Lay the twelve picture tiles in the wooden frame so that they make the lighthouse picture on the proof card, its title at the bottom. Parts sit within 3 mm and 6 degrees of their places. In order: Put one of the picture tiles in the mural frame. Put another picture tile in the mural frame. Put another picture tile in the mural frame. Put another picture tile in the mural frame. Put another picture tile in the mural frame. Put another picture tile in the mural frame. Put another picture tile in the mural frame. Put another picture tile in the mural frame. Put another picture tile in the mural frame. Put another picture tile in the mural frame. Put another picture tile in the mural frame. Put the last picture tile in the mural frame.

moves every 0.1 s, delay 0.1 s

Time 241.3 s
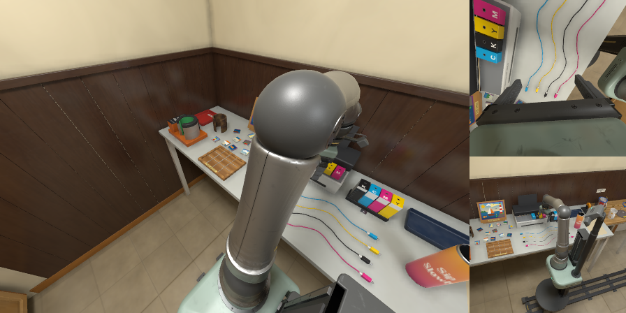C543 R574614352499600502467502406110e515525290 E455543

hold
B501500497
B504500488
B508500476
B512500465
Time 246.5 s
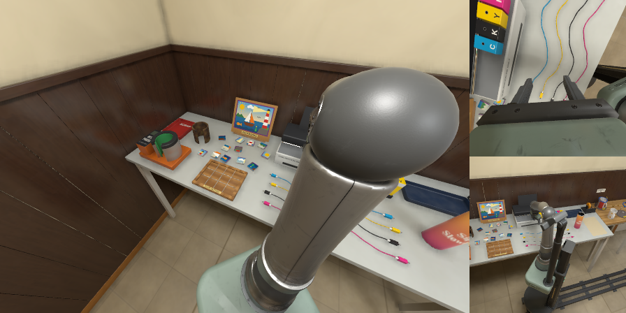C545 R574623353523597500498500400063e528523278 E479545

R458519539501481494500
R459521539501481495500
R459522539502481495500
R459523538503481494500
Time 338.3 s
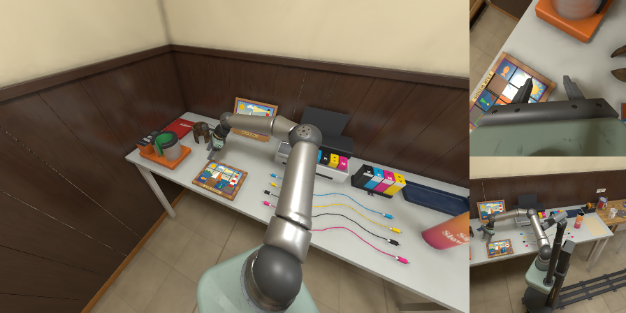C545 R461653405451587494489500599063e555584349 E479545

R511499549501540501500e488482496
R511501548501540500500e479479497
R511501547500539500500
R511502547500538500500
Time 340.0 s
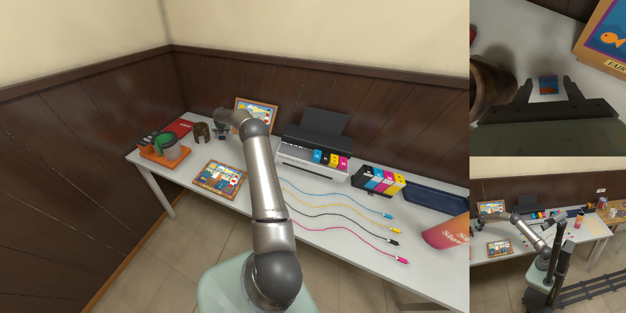C545 R475660461497586551600500506063e513581353 E479545

R500508499
R500511499
R500512499
R500511500
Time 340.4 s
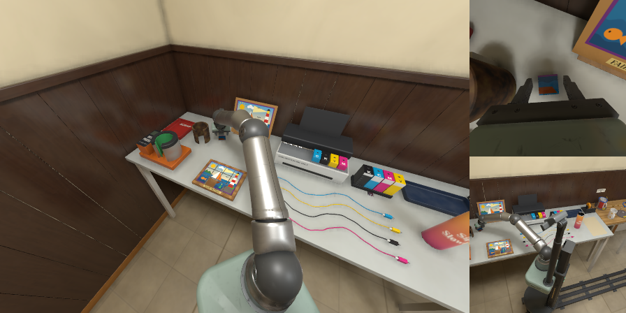C545 R475663460497586551600500506063e513581354 E479545

R500509500
R500507500
R500505500
hold
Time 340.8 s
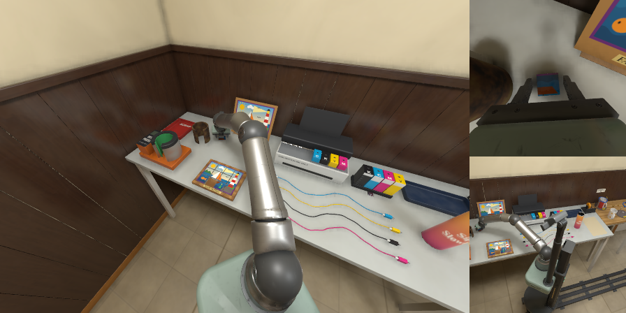C545 R475668460497586551600500506063e512583354 E479545

R500501500
R500500500501499500475
hold
R500500500500500500500
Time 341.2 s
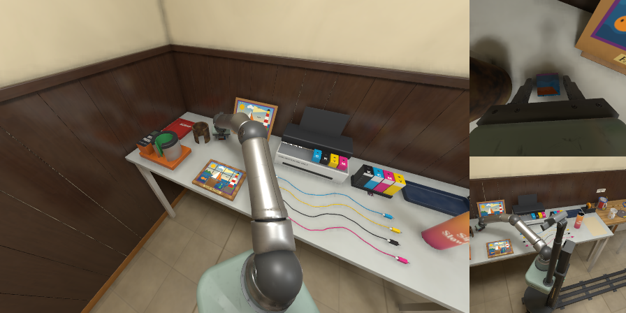C545 R475668460497586551600500506063e512583354 E479545

hold
hold
hold
R499490496500497500500
R499481491500493500500
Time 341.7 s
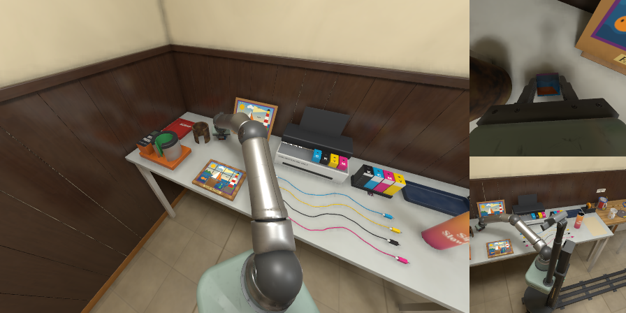C545 R475668460497586551600500507047e512583354 E479545

R498476479500483500500
R495478467499473500500
R495480459499468500500e550478487
R494486457500466500500
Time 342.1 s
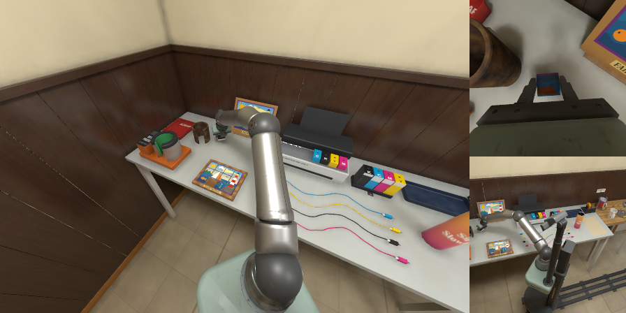C545 R474659451484586549595500531047e523573350 E479545

R493490457500465501500
R493492456499465501500
R494494455499465500500
R494495454500464500500
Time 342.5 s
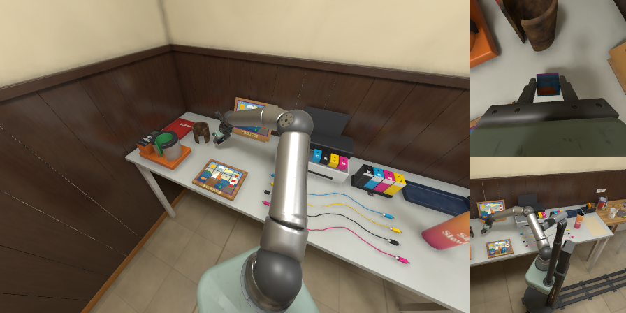C545 R471654432462586534567500575047e544570345 E479545

R495497454500464501500e537523499
R496498453499464501500e531526501
R496500453499463500500
R495501452499463500500
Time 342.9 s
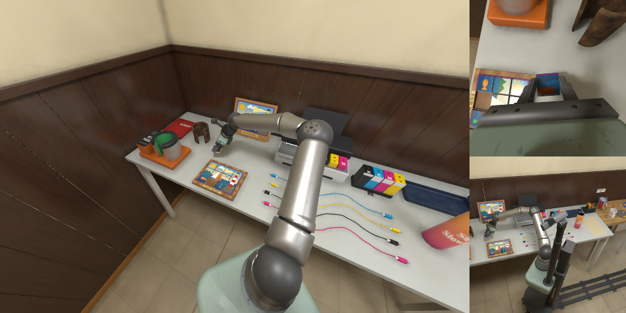C545 R469653412450586510518499598047e560578344 E479545

R496502452499463500500
R497503452500462500500
R497505451500462500500e500518507
R497507452499463500500
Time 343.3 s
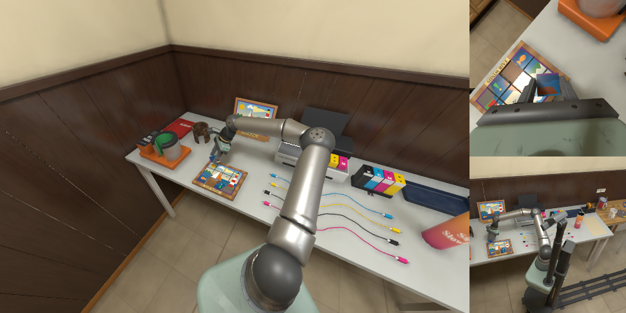C545 R467653391453586481462499593047e564585345 E479545

R497509454499464500500
R497510458499467500500
R499511466499474499500
R499512476500481499500
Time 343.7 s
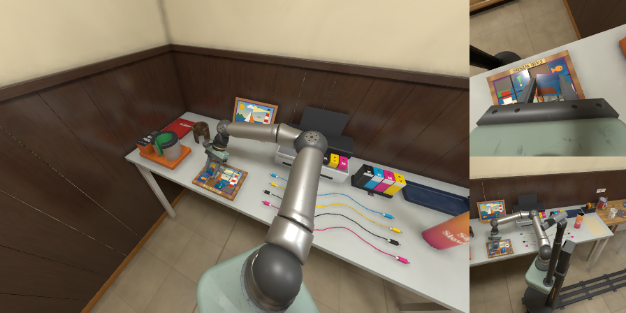C545 R466657370469586459420499560047e561590349 E479545

R500510487500489500500e496509505
R500506495
hold
R500501500500500500500
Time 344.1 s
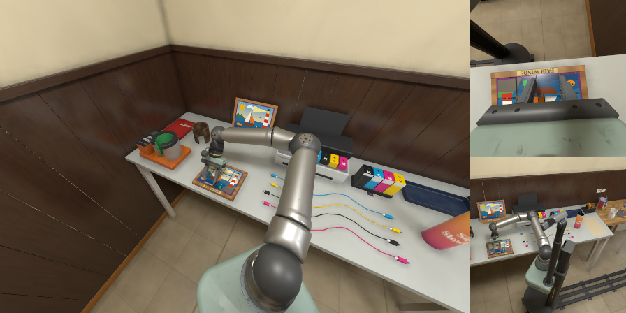C545 R466661364478586454410500544047e559594351 E479545

hold
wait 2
R500501500
R499503500
R499505499
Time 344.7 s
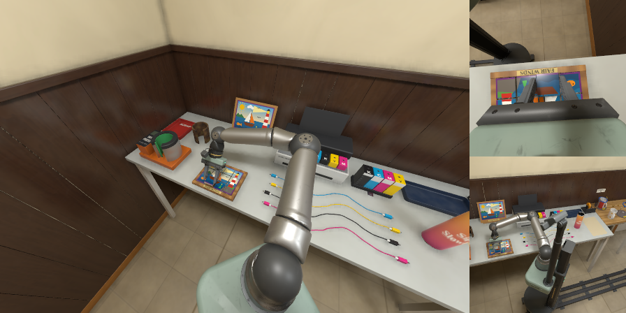C545 R466662364478586454410500544047e559594351 E479545

R500506500
R500505500
R500504500
R500504500
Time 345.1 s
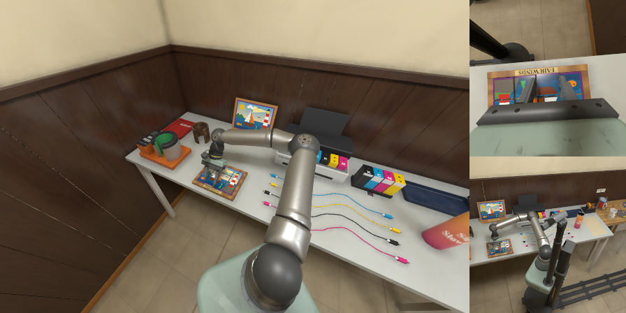C545 R466664364478586454410500544047e559595351 E479545

hold
R500501500
hold
hold
R500500500500500500516
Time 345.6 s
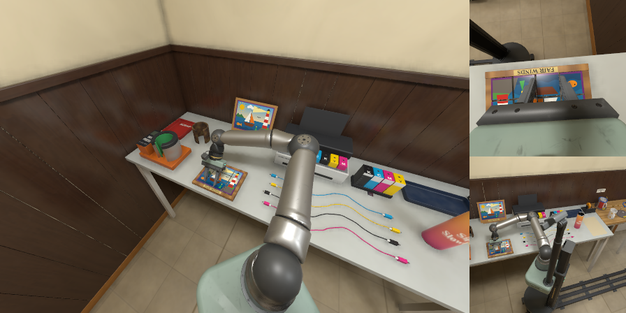C545 R466665364478586454410500544047e559596351 E479545

hold
hold
hold
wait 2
R501490502500500500540
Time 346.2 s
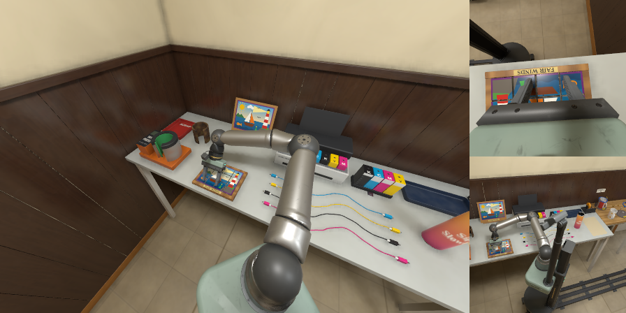C545 R466665364478586454410500544063e559596351 E479545

R503479505500500500540
R506468513500500500540
R510460520500500500515e500487496
R512458524
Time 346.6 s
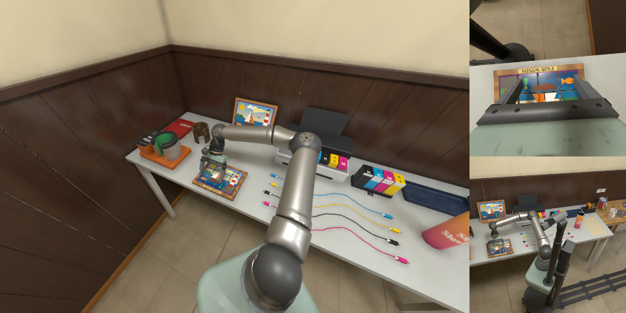C545 R467657367478586454410500544104e559591350 E479545

R513461526
R510467522
R507476515
R503485508
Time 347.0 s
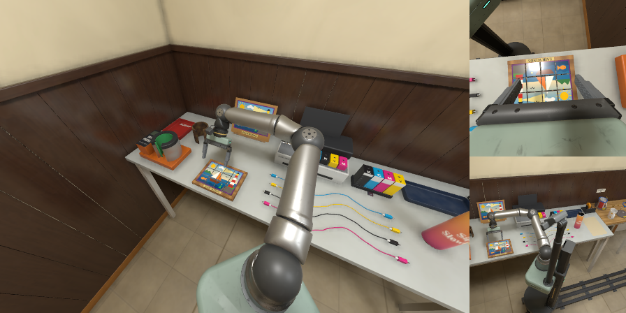C545 R473639377478586454410500544110e558586349 E479545

R501493503
R501498501
hold
R500500500
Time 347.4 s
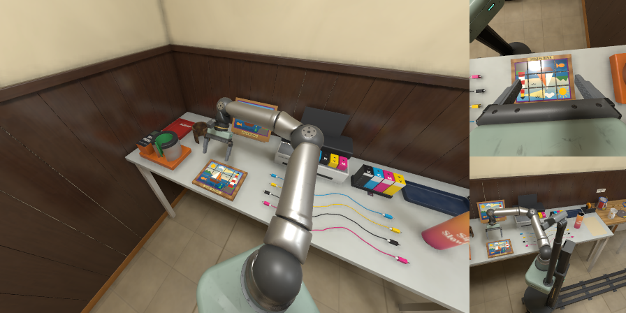C545 R474635379478586454410500544110e557584348 E479545

hold
hold
hold
hold
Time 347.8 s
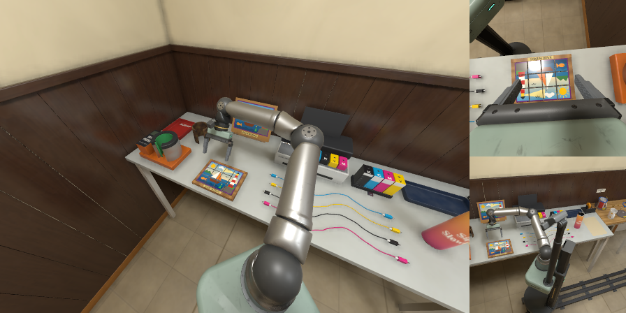C545 R474635379478586454410500544110e557584348 E479545

hold
hold
hold
hold
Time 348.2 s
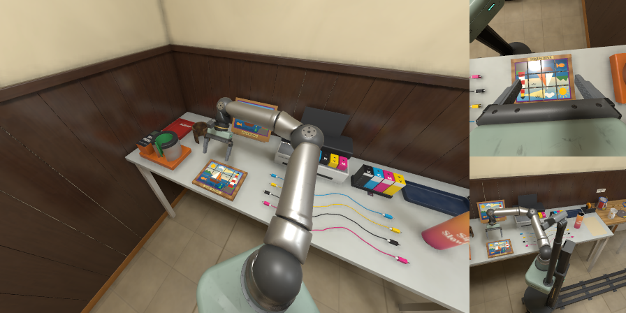C545 R474635379478586454410500544110e557584348 E479545

done
